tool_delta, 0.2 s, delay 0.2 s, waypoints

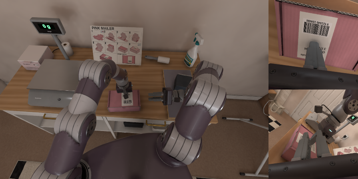R 97 669 381, -100 6 -2, -6 -81 59, 18. L -51 764 448, 10 99 1, -99 10 -3, 0. Base. Camera 1674, 0 84 54, 100 0 0

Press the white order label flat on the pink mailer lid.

R501500500501499500500 L528501506499500500500 B500500500
